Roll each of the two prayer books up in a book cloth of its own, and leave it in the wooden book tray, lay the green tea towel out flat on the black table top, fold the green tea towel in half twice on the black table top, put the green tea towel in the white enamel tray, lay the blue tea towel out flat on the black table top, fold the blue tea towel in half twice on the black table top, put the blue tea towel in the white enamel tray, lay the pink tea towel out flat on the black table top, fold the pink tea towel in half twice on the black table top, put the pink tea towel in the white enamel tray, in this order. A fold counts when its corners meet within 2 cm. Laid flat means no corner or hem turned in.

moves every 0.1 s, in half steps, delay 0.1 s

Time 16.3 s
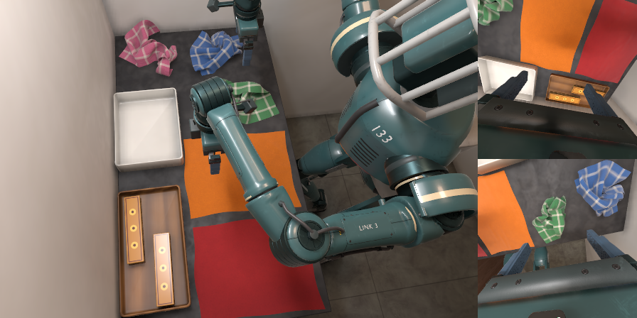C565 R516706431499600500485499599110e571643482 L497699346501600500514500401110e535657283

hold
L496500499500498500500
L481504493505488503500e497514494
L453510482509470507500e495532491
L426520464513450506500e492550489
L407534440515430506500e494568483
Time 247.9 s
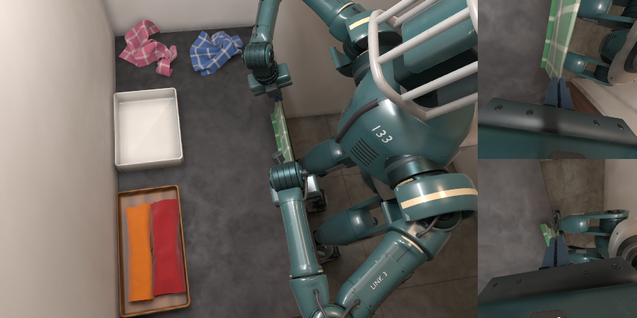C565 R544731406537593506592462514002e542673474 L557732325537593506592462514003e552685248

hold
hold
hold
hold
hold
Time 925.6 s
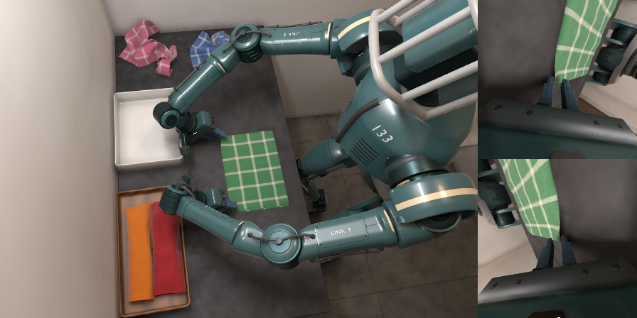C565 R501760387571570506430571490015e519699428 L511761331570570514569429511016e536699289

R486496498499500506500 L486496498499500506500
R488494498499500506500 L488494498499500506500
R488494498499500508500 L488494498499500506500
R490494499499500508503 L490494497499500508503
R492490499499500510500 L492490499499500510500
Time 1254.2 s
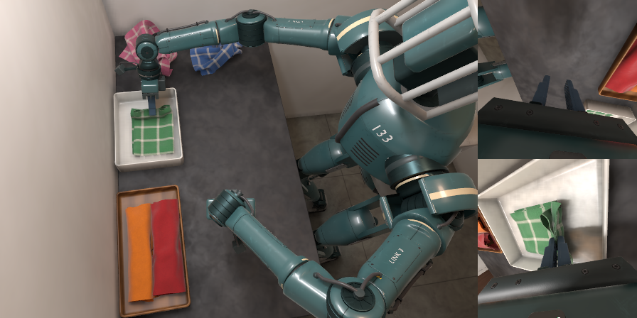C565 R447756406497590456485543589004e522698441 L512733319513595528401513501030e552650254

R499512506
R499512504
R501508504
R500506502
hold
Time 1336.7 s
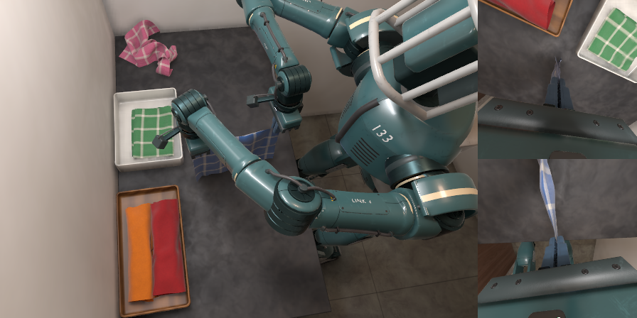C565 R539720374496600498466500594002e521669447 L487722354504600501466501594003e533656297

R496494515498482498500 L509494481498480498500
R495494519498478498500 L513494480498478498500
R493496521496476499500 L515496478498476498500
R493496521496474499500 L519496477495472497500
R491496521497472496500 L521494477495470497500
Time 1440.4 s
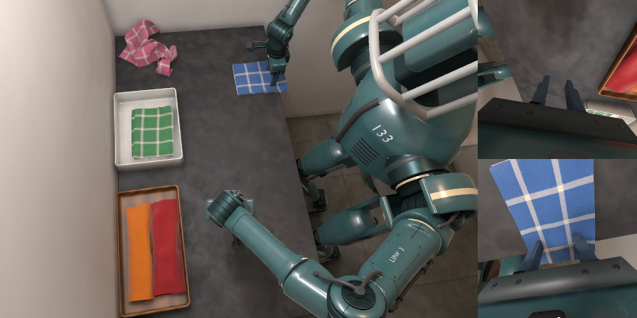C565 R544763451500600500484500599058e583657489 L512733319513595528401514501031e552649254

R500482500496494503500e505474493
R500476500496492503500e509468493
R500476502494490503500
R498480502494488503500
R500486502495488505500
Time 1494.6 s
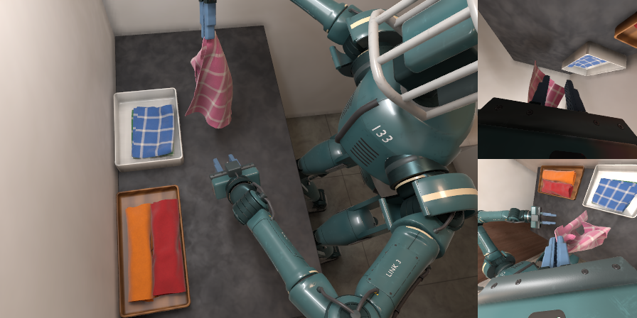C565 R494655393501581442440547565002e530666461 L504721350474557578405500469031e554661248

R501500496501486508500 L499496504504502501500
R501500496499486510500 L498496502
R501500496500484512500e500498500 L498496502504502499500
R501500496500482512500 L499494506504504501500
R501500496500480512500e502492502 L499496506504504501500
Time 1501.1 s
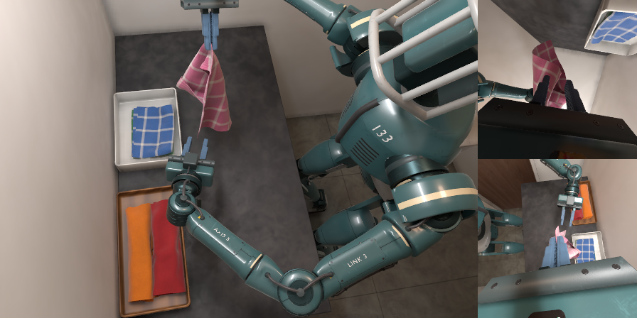C565 R495655386504582443403489477002e527665457 L487715362514531594401500515031e541693267

L497504510500506500500
L497504510500504500500
L499504508502504500500
L499504506502504500500
hold
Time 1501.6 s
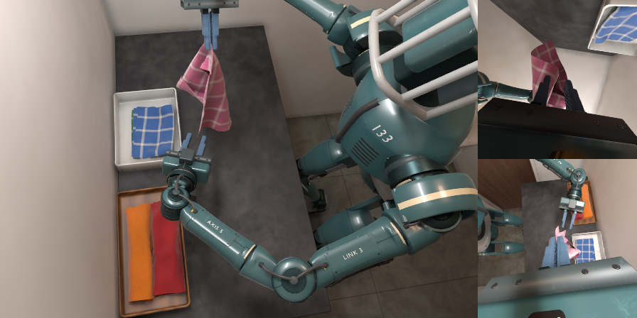C565 R495655386504582443403489477002e527665457 L486716364519531593402500519028e539693272

hold
hold
L498500502
L501502508498500500497
L502504512
L504504514500500500500
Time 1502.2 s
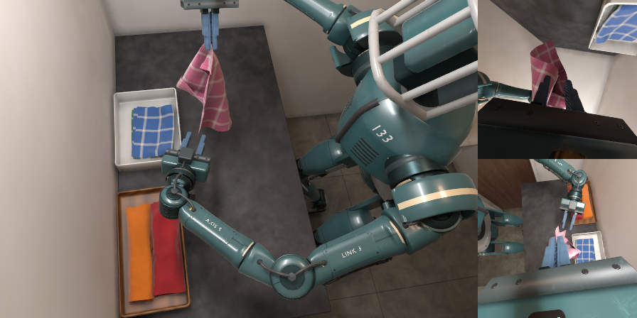C565 R495655386504582443403489477002e527665457 L487717366519531593402500520025e538693273

L502506516
L502506516500500500495
L502504512
L501502508
hold
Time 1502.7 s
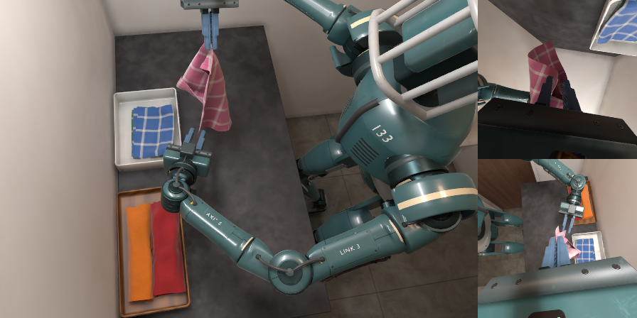C565 R495655386504582443403489477002e527665457 L487718369519531593402500520020e538694275

hold
L500500500500500500492
hold
L500500502500500500497
hold
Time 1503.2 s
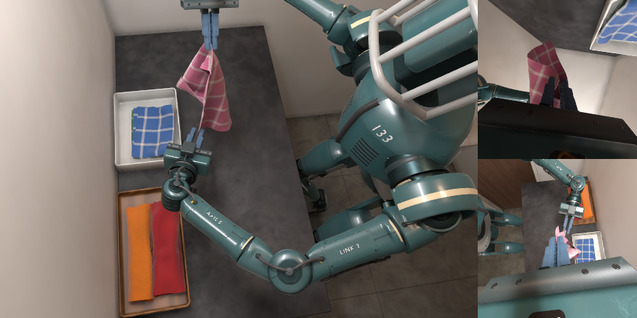C565 R495655386504582443403489477002e527665457 L487718370519531593402500520008e538694275

hold
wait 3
L500500500500500500503
L500500500500500500503
L500500500500500500496
hold
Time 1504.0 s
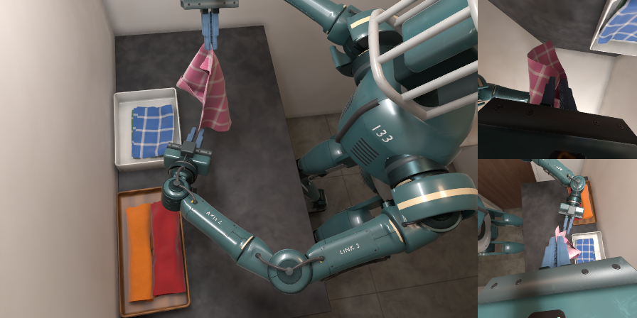C565 R495655386504582443403489477002e527665457 L487718370519531593402500520010e538694275

hold
hold
L500500500500500500495
hold
hold
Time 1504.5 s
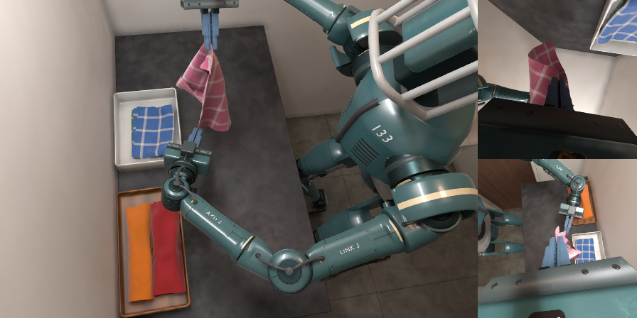C565 R495655386504582443403489477002e527665457 L487718370519531593402500520002e538694275

hold
R500500502 L501498496
R501500504 L503496492498500500500
R503502506498500500500 L502492488498498498500
R503504508 L502492486496498499500
R501504508 L502490484496498501500
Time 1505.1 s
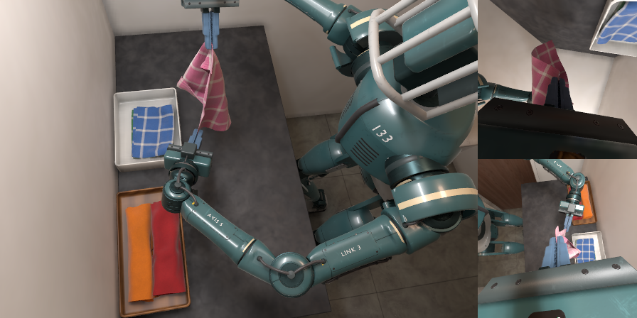C565 R496656388504581442403488478002e528666458 L488716367518533592402501519002e538693273

R501502508500502500500 L502488484496498501500
R501504510 L503488481494498501500
R501506510 L505486479494498501500
R501506510 L503484477494498499500
R501506508500502498500 L503482477494498499500
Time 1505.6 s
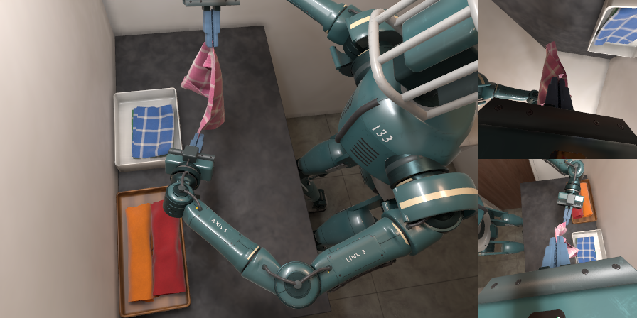C565 R496657390503581442403488479002e529667460 L489713362516538591401502517002e540688267

R501508510498502498500 L505480475492498499500
R501510510 L507480475492496501500
R501512510500502500500 L505478475492496501500
R503512510500502498500 L505476475492496501500
R503512510498502498500 L507474475492496499500
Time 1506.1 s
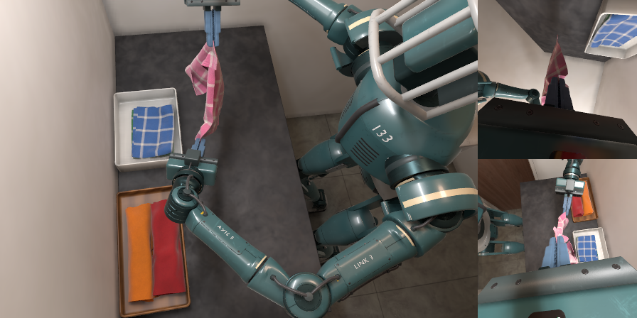C565 R496660393503581441402489481002e531669463 L490707355513544589401503514002e542682261

R501512508 L507474475492496499500
R501514506500502500500 L507472475492496499500
R501516506 L507470475492496501500
R501516506498502498500 L507468477490496501500
R501516506498502498500 L507470477490496499500
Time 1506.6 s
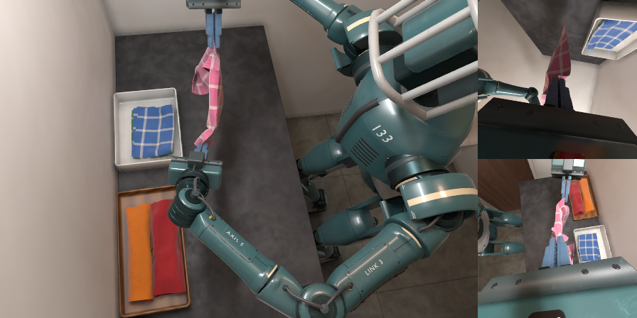C565 R497664394502580440402490482002e533672466 L492700349510551585400504509002e546674255

R503516504 L507468477490496499500
R502518502500502500500 L507468477490494501500
R502518500498504498500e514502514 L507466479490494501500
R500518500e512504513 L507466481492494501500
R502518500498502500500 L508466483492494501500
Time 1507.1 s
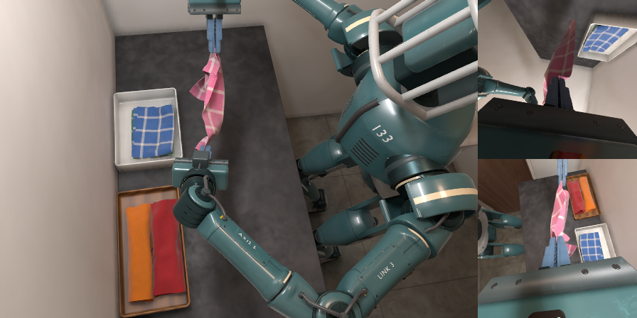C565 R497669395502579439402491485002e536674469 L494691343505559581400504504002e550666252

R502520498500502500500 L508466483490494501500
R501520496500502498500 L508464485490494501500
R501520494498502498500 L508464485490494499500
R501520494498502498500 L508466487492494499500
R501518494 L509466489492494501500
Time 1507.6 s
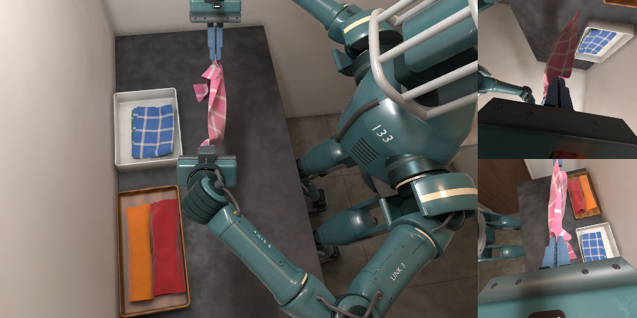C565 R497675393502578438401492487002e538677471 L496680338500566575400503497002e553658250

R501518492500504500500 L509466489492494501500
R501520490498504500500 L507466489492494501500
R501520490498502498500 L507466491492494501500
R501518490 L507468493492494501500
R502516488500502498500 L507470495492494501500
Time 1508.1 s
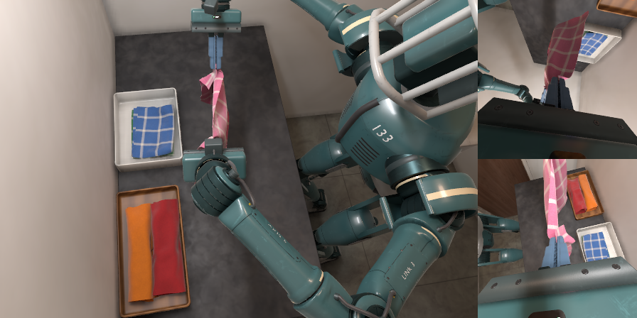C565 R498679391501577437401492489002e539679471 L498672336496572570400502492002e556651250

R502516488 L507470495492496501500
R500516488498502500500 L508470497492496503500
R500516488498502500500 L506470497492494503500
R500514488 L508472497494494501500
R500514486500502498500 L506474497494494501500
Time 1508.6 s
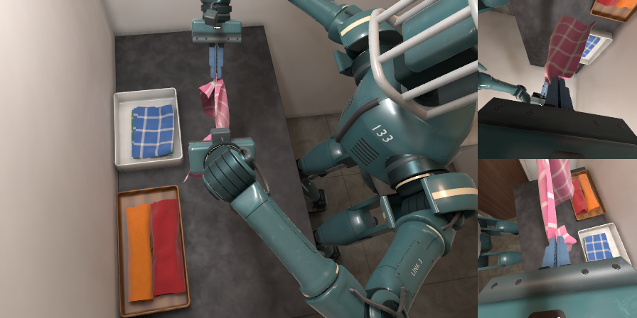C565 R498684387500577436401493491002e539681471 L500664335491576564401500487002e558644251

R500514486 L506476499494496501500
R502512488500502500500 L506478499494496501500
R502512488498502500500 L504478501496496503500
R500512488 L504480501496496503500
R500510488500502498500 L504480499496496501500
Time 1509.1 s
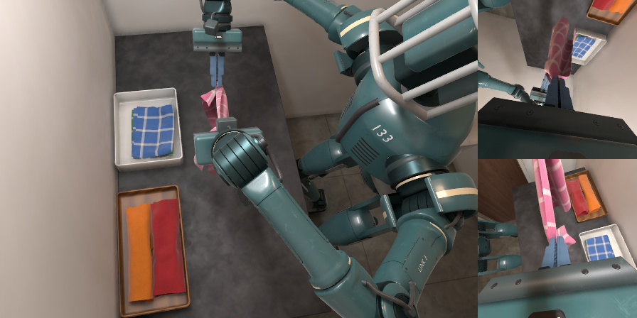C565 R498687383500576435400494493002e538682470 L502658335488580559401497483002e559640253

R501510490 L504482499496496501500
R501508492 L504486501496496501500
R499506492 L502486502
R499506494 L502488500498498502500
R501506494500502500500 L502490500498498502500
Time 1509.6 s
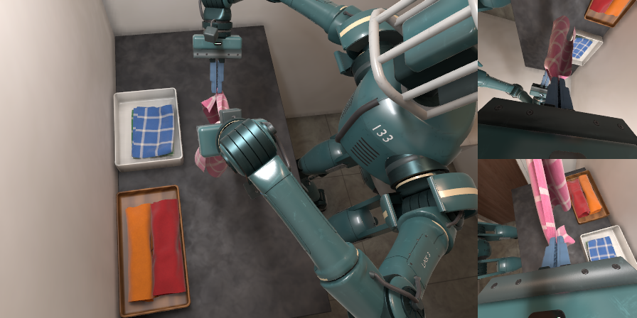C565 R498689381500576435400494493002e537683469 L502655336486581557402496481002e560637254

hold
hold
R498502502
hold
hold
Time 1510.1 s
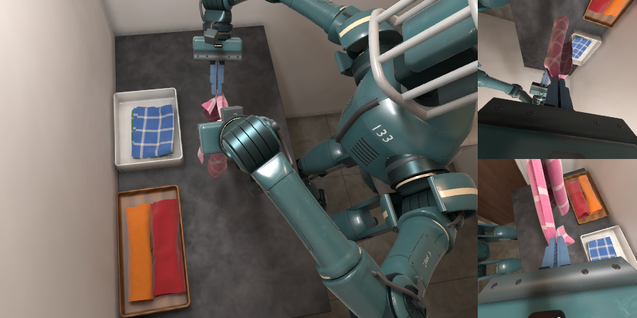C565 R498689380499576434400494494002e537683469 L502654336485581556402496480002e560636255

hold
hold
hold
R500502502502500500510
R500502502502500500512
